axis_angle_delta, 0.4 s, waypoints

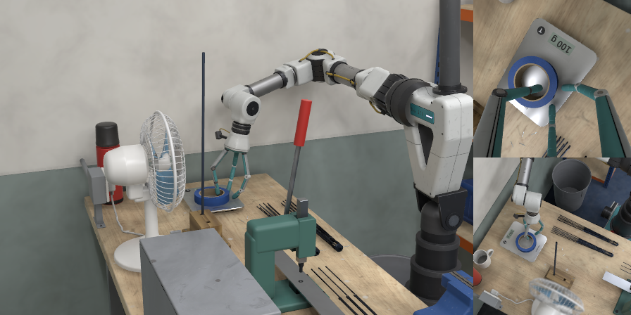R 511 -435 37, 23 0 -97, -97 -11 -23, 48, tips 0 -30 200, 26 15 200, -26 15 200. Base. Camera 1037 1529 816, -26 -91 -31, -96 28 -1

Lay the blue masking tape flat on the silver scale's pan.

position: -0.5 0.0 3.8; gripper: 4.8; thumb: 0.0 0.0 0.0; index: 0.0 0.0 0.0; middle: 0.0 0.0 0.0
base: 0.0 0.0 0.0
